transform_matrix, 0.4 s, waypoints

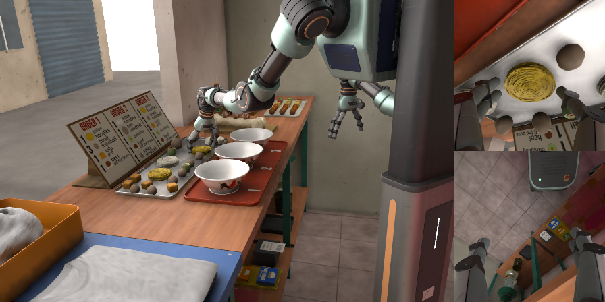R 389 -223 917, 0 0 -100, 0 100 0, 126, tips 0 -75 146, 12 74 147, -12 74 147. L 690 274 873, 33 6 -94, -18 98 0, 90, tips 0 53 145, 12 -54 146, -12 -54 147. Base. Camera -708 861 1380, 84 -42 -33, -47 -88 -5
right matrix: -1.000 0.000 -0.002 0.389 0.000 1.000 0.000 -0.223 0.002 0.000 -1.000 0.917; gripper: 0.126; thumb: 0.000 -0.075 0.146; index: 0.012 0.074 0.147; middle: -0.012 0.074 0.147
left matrix: -0.925 -0.182 0.334 0.690 -0.172 0.983 0.061 0.274 -0.340 -0.001 -0.940 0.873; gripper: 0.090; thumb: 0.000 0.053 0.145; index: 0.012 -0.054 0.146; middle: -0.012 -0.054 0.147
base: 0.000 0.000 0.000

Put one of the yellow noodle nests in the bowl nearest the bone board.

right matrix: -1.000 0.000 -0.001 0.389 0.000 1.000 0.000 -0.223 0.001 0.000 -1.000 0.917
left matrix: -0.924 -0.182 0.336 0.690 -0.172 0.983 0.061 0.273 -0.341 -0.002 -0.940 0.865; gripper: 0.080; thumb: 0.000 0.049 0.145; index: 0.012 -0.048 0.147; middle: -0.012 -0.048 0.147
